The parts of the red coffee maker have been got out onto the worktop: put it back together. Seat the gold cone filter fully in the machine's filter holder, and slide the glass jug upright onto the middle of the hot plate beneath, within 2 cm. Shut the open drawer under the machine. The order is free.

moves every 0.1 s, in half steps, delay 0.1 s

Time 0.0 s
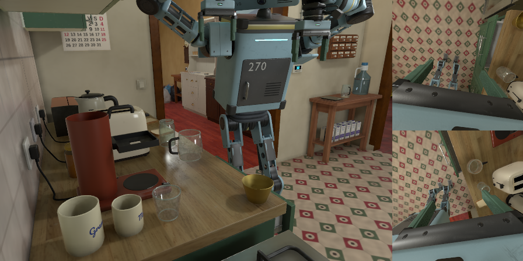C517 R519493497501600500405501469110e454449537 L598513483501600500405501469110e661465527

hold
R497506494496502501500
R494516487492504499500
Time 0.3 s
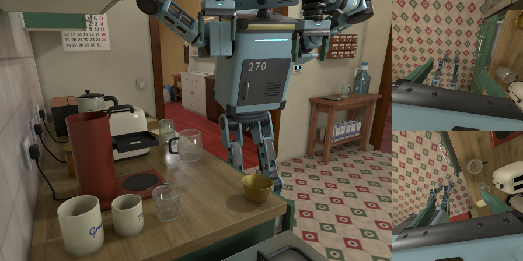C517 R519493497501600499405501469110e454449537 L598513483501600500405501469110e661465527

R488530475486508498500
R480546460478512499500
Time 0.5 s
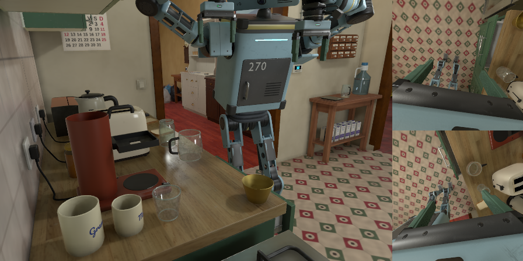C517 R519494496501600497405500470110e453450537 L598513483501600500405501469110e661465527

R475556451474514500500
R474560447469516498497
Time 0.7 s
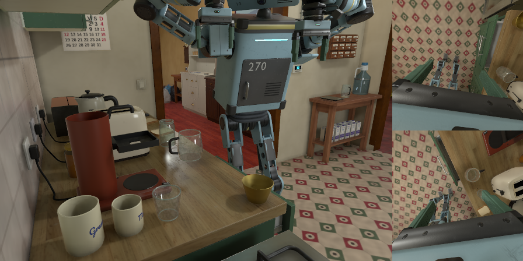C517 R516501490501599486403498476110e450454537 L598513483501600500405501469110e661465527

R474562447467516499500
R472562447467516499500
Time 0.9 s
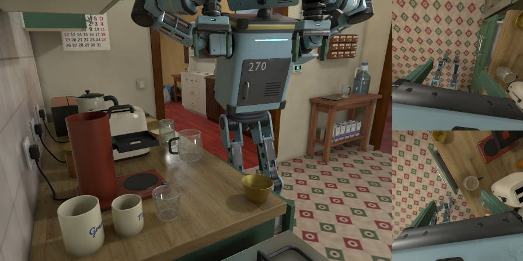C517 R513508484501597475402496482107e447460536 L598513483501600500405501469110e661465527

R474560447469516498500
R475556451472514500500
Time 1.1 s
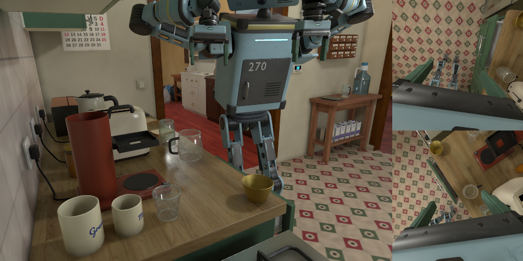C517 R511513480500594466401495487107e444469535 L598513483501600500405501469110e661465527

R477552455472514500500e485582492
R481552454472514500500e490540503
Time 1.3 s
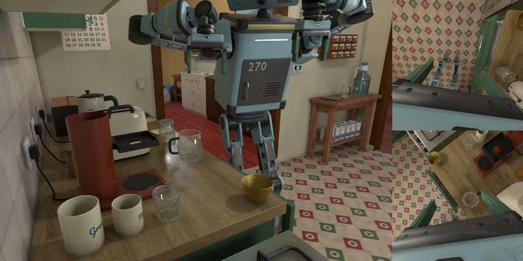C517 R508519474498590456400495493107e441479534 L598513483501600500405501469110e661465527

R483554452472514500500
R486564447472514500500
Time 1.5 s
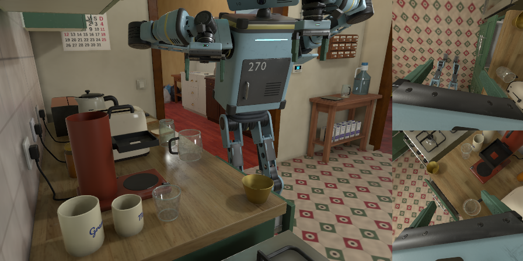C517 R506525469496585447400495499107e440484534 L598513483501600500405501469110e661465527

R491572441470516500497
R501578437471516498500
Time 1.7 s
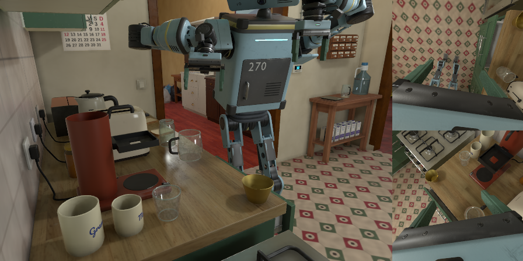C517 R505531463493579439400495505107e440486533 L598513483501600500405501469110e661465527

R509578436475514498500
R522578440480512501500
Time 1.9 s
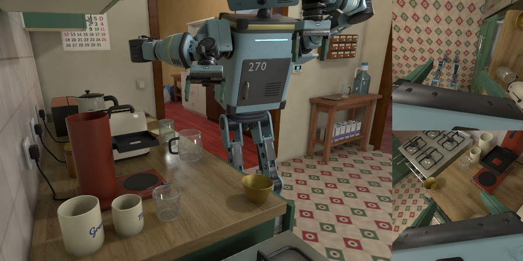C517 R505542454490570429401498513104e441499529 L598513483501600500405501469110e661465527

R532574445482508501500
R530556459488506502500e543584478
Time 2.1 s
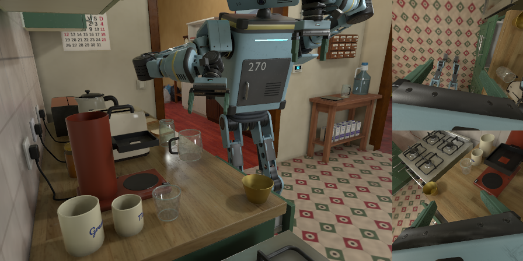C517 R507548449487566426401499516104e446516525 L598513483501600500405501469110e661465527

R523534476494504501500e528538482
R520520485e513496476
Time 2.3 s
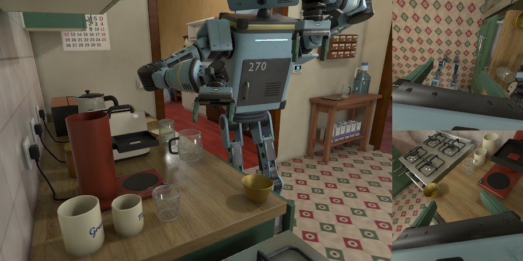C517 R511555444485562423402499518104e451526523 L598513483501600500405501469110e661465527

R516518488498500500500e506466469
R514516486e503454465
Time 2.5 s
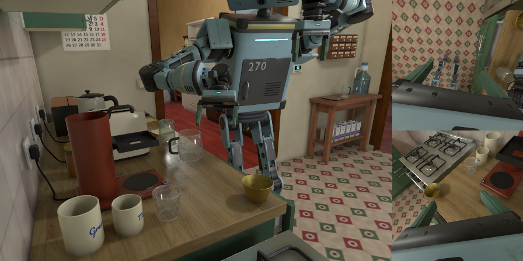C517 R514557442485561422402500519104e453526520 L598513483501600500405501469110e661465527

R512518486e507452463
R512520488500500500500e511456464
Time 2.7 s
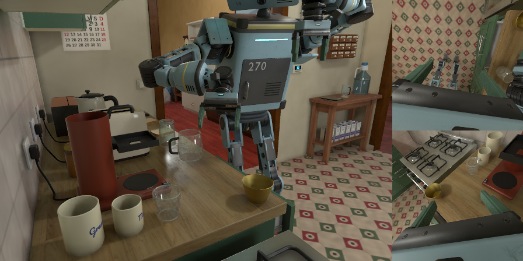C517 R516559441485561422402500519104e453522516 L598513483501600500405501469110e661465527

R516520486498502500500e519460461
R528526482e530468455
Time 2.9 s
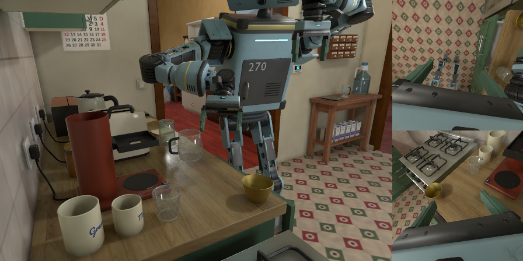C517 R516561440485561422402500519104e454517512 L598513483501600500405501469110e661465527

R535532479e539478452
R539532476e542486453
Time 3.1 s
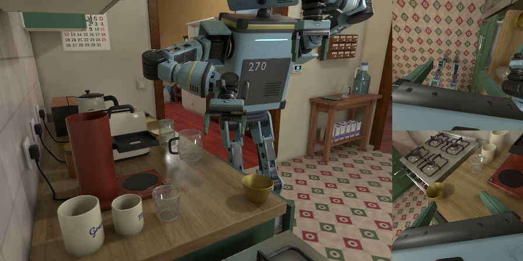C517 R520565437484560422402500520104e458513507 L598513483501600500405501469110e661465527

R548542471e553498450
R561552463e571510445
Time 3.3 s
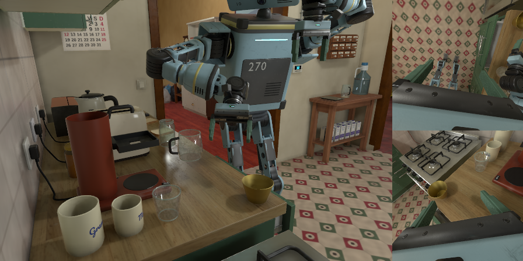C517 R525568434484560422402500520104e462512502 L598513483501600500405501469110e661465527

R567554460e578518450
R565554462e575524461
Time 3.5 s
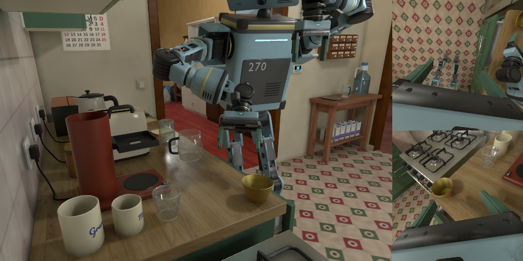C517 R530573431484560422402500520104e470513496 L598513483501600500405501469110e661465527

R552544470e561522473
R536530481e540516484
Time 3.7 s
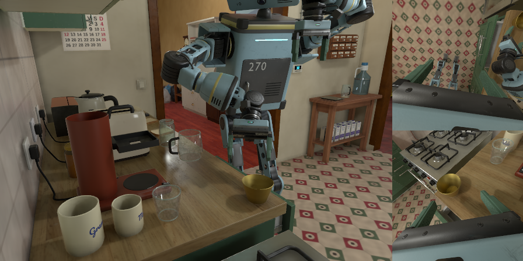C517 R539580425484560422402500520104e479515491 L598513483501600500405501469110e661465527

R519516491
hold
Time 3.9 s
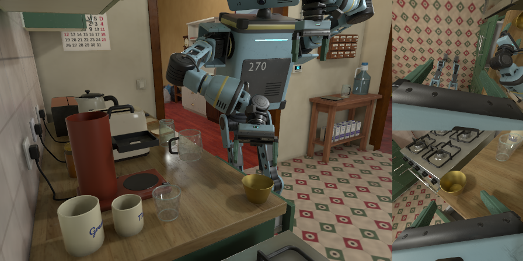C517 R542582424484560422402500520104e484517489 L598513483501600500405501469110e661465527

hold
R500498500
hold
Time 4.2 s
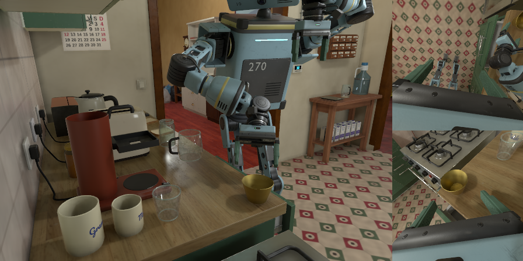C517 R542583424484561422402500520104e485518489 L598513483501600500405501469110e661465527

R499506492
R500516484500502500500
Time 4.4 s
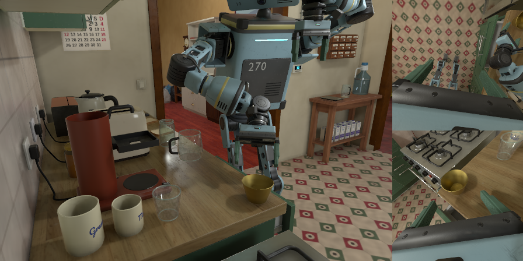C517 R543583424484561422402500520104e485518489 L598513483501600500405501469110e661465527

R500526472502504500500
R500534462504506499497
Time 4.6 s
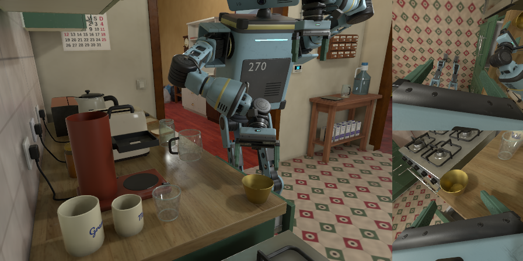C517 R542585421483561422402500521104e486518488 L598513483501600500405501469110e661465527

R495532454504506499500
R493524453504504497497
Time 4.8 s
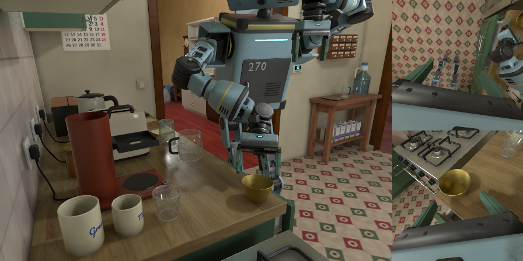C517 R542588417482562424403500523101e489520488 L598513483501600500405501469110e661465527

R489514455
R488506459500500500500
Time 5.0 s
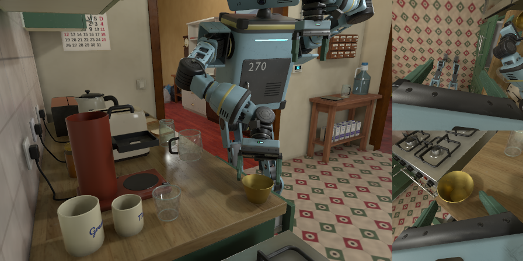C517 R541592411481563425403500525098e492521487 L598513483501600500405501469110e661465527

R491502465
R493502469
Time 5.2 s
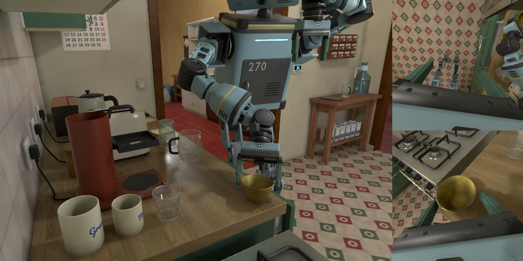C517 R540592406481563425403500525098e494522486 L598513483501600500405501469110e661465527

R495502480
R499500492
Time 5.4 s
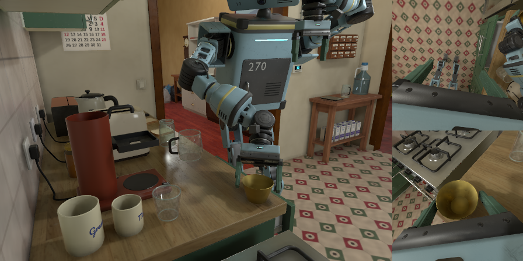C517 R539593403481563425403500525098e495522486 L598513483501600500405501469110e661465527

hold
R500498500500500500496
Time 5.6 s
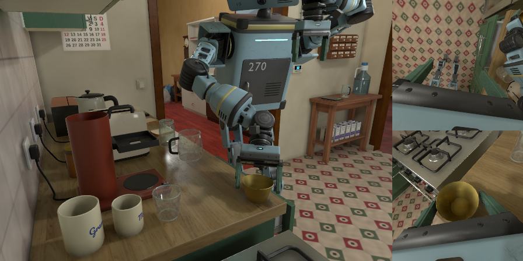C517 R539593403481563425403500525098e496522486 L598513483501600500405501469110e661465527

hold
R500500500500500500496
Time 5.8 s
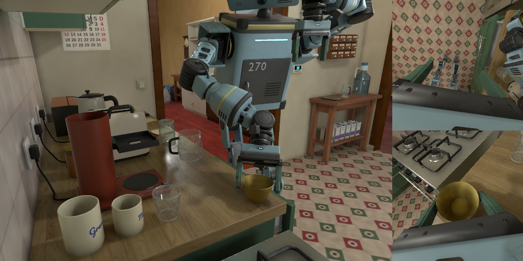C517 R539592403481563425403500525094e496522486 L598513483501600500405501469110e661465527

hold
R500500500500500500496
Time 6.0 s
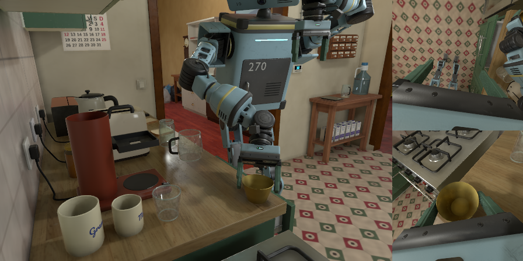C517 R539592403481563425403500525090e496522486 L598513483501600500405501469110e661465527

hold
R500500500500500500496
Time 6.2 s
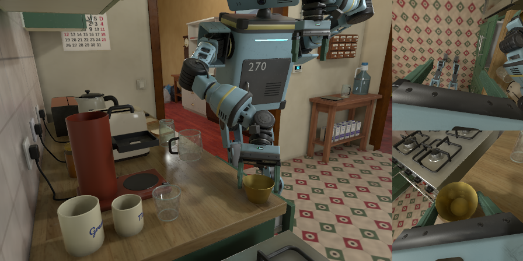C517 R539592403481563425403500525086e496522486 L598513483501600500405501469110e661465527

hold
R500500500500500500496
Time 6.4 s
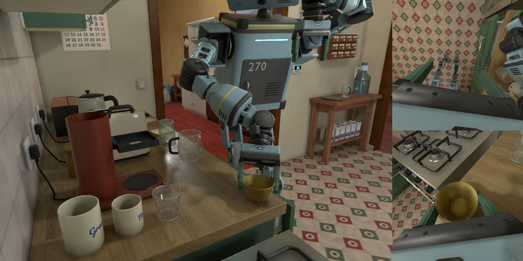C517 R539592403481563425403500525083e496522486 L598513483501600500405501469110e661465527

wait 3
R500484500
R496468503500502500500
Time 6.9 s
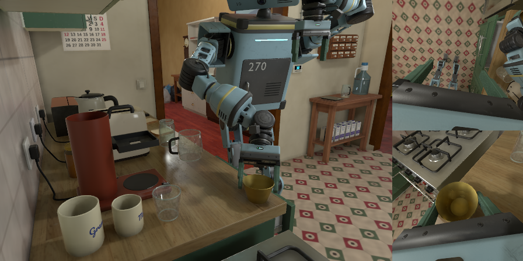C517 R539592403481563425403500525083e496522486 L598513483501600500405501469110e661465527

R481452511500512500500
R461444524500522500500
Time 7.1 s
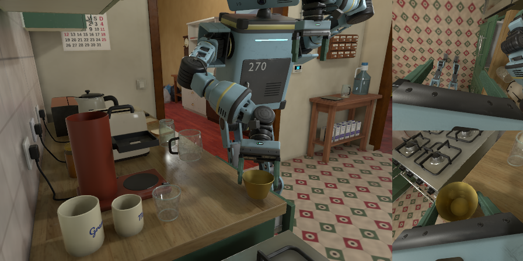C517 R539588403480563425404500526083e494520486 L598513483501600500405501469110e661465527

R444444530500528500500
R433452536500534500500
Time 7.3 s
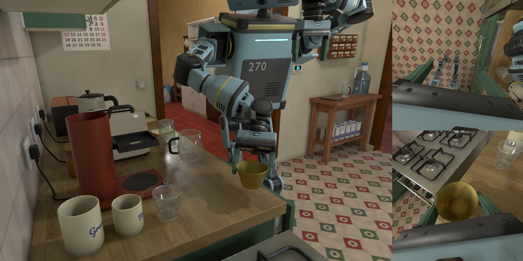C517 R534581406473563427406500535083e491517486 L598513483501600500405501469110e661465527

R431454538500536500500
R431456536500536502500
